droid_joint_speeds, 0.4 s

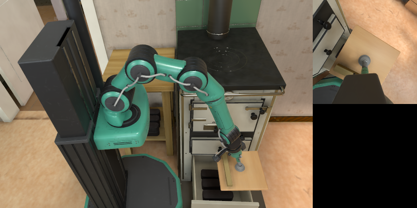R joints 7 40 53 66 51 4 -87, 546 -44 514, 32 2 -95, 46 -88 14, 0. Torso joints 536. Camera 213 -630 1493, -3 74 -68, 100 -3 -8

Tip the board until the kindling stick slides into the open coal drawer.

[0.00, -0.01, 0.01, 0.00, -0.06, 0.00, 0.06, 1.00, -0.014]
